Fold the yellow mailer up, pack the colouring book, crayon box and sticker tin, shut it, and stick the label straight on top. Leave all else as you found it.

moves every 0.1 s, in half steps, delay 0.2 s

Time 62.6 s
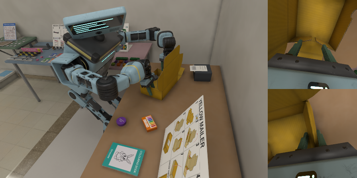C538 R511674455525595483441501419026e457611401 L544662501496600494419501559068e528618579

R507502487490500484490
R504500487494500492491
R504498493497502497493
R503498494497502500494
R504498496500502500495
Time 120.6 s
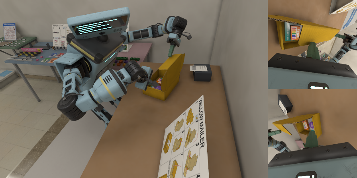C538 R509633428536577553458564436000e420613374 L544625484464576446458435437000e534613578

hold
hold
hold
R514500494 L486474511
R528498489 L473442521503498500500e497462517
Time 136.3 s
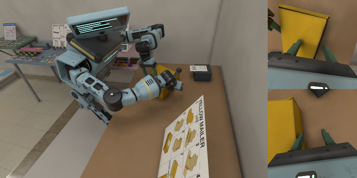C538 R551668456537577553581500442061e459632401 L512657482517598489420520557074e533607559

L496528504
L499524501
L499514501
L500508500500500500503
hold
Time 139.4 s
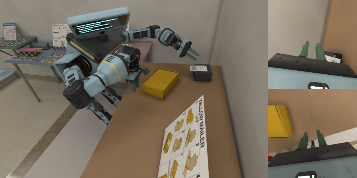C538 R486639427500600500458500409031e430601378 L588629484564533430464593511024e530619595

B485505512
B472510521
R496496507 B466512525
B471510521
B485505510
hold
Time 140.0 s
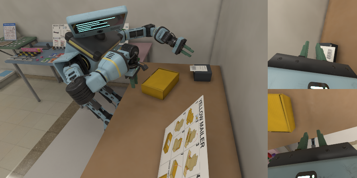C538 R483639439500600500463500407031e430601387 L582629501567533434464593509024e518619609

hold
hold
hold
hold
hold
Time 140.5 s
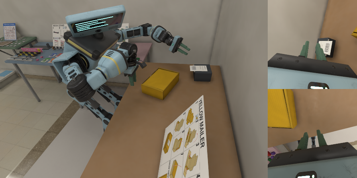C538 R482640443500600500464500407031e429601390 L580629506568533435464593509024e513619613

hold
hold
L499536499
L499576496
L499592496499500501500
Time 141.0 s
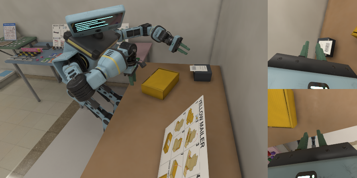C538 R482640443500600500464500407031e429601390 L579629506568533435464593508024e513619613

L500582497497500500500
L499550499
L499518499
hold
hold
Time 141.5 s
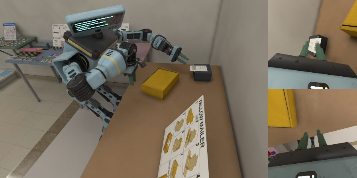C538 R482640443500600500464500407031e429601390 L579648506568532434464593508024e512631613

L500526500497500489500
L504550499496502479500
L514556497494502477500
L524540493494500480500
L525526491
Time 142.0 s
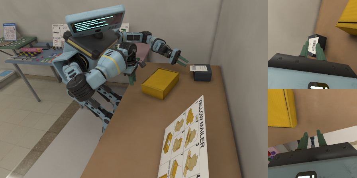C538 R482640443500600500464500407031e429601390 L579654505570526434471595507024e510637612

L527510493
L524500496
L518500496
L511500497
hold
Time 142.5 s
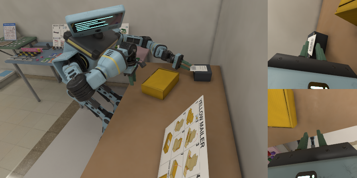C538 R482640443500600500464500407031e429601390 L586660504572518433480598505024e510645608

hold
L500500500500500500476
hold
L500498500
hold
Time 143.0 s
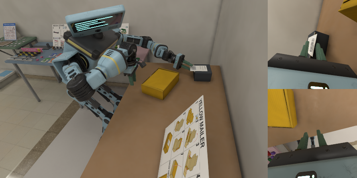C538 R482640443500600500464500407031e429601390 L588660503572518433479598505010e510645607

hold
L500496500
L503492500500500503500
L506484500
L507478499501500504500
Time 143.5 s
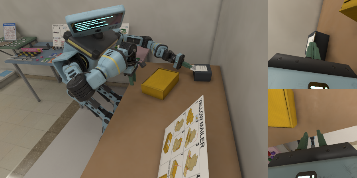C538 R482640443500600500464500407031e429601390 L588659503572518433480598505000e510644607

L510474499501500507500
L510468499503500508500
L511466497503500508500e517444494
L511462497501500510500
L511462497503500511500
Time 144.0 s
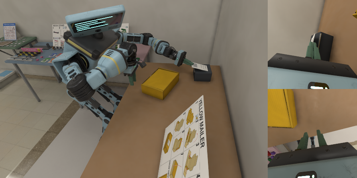C538 R482640443500600500464500407031e429601390 L590653503571523433475597506000e513636607

L511464497503500508500
L506476497501500504500
L501492499500500503500
L500500500
hold
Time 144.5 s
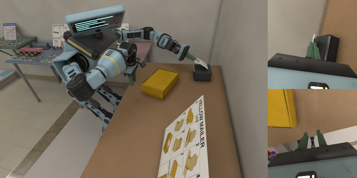C538 R482640443500600500464500407031e429601390 L593643502569529434467594507000e516623605

hold
hold
hold
L500502497
hold
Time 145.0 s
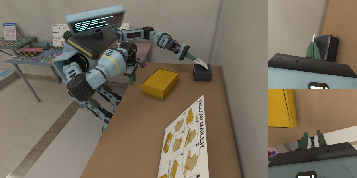C538 R482640443500600500464500407031e429601390 L592643502569529434467594507000e516623605

hold
hold
L456492487500508500500
L411486473500516500500
L392486469500518500500
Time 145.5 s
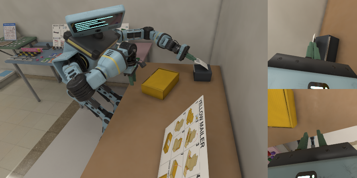C538 R482640443500600500464500407031e429601390 L592644502569529434467594507000e516623605

R508500500500502500500 L392490469500518500500
R551498500500512500500 L392492466500518500500
R598496501500522500500 L394496468500518500500
R619496503500526500500 L394502468501518501500e500502500
R620498507500526500500 L394504468500518500500e501502496
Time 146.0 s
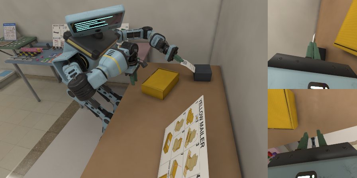C538 R489639443500600500459500409031e436601394 L562640493557529423469594513000e514625610

R613506525499522499500 L391504468500518500500e503508489
R605518548499516499500 L392508469500518500500
R592530569 L395510469500518500500
R572536578e561508581 L402514470500518500500
R540524554 L439510482
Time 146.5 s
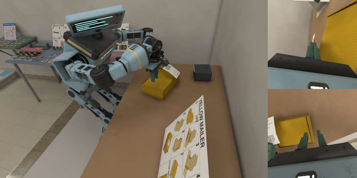C538 R520641450499600500442500418031e457601415 L533642484543529415471594518000e515628607

R514506520 L477504494500504500500
R501500501500502497500
hold
hold
hold
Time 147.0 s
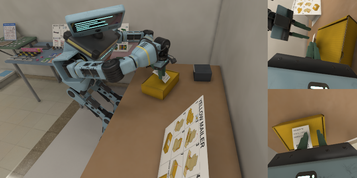C538 R527645459500600500442500419031e462601421 L522644480537529412473594520000e515630604

hold
R513508524 L496520504500502500500
R523518548500502500500 L489540508
R527526552 L489544511
R526530540 L489536508
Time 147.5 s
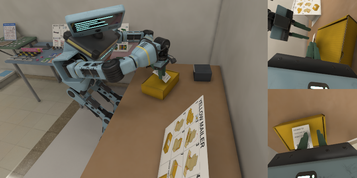C538 R528646461500600500441500419031e463602423 L522645481537529412473594520000e515631605

R516536521 L489532506
R504538507 L489528506
R500536500 L493518504
R499532499
R500526500e500508497
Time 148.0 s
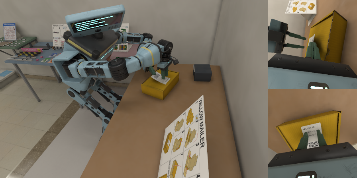C538 R533655470500600500441500419031e468607431 L519655483536529412473594520000e512639607

R500518500e497500497
R500512500e497500497
R500510500e499504499
R500510500e499506499
Re499504499
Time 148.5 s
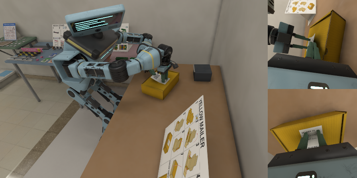C538 R533661469500600500441500419030e467609430 L519656483536530412473594520000e512639608

hold
hold
L500500500499502501514
hold
L500500500500500500500
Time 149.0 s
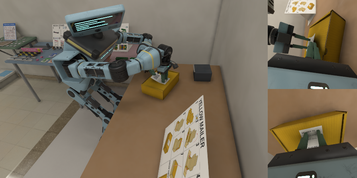C538 R533661470500600500441500419031e468609430 L519656483536529412473594520001e511639608

hold
L493498504
L482496516
R499500501 L472494523
R496484501 L466490525
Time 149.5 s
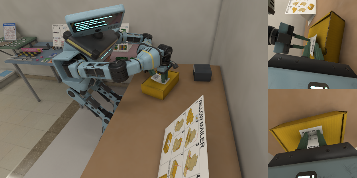C538 R533661470500600500441500419031e468609430 L518656484536529411473594520014e511639608

R483474511 L483480537506500506516e499466533
R465478527 L518466558513500516500e497418557
R460496528 L545460571517500520500
R475512517 L555462572516502521500
R489524508 L562468568514502520500
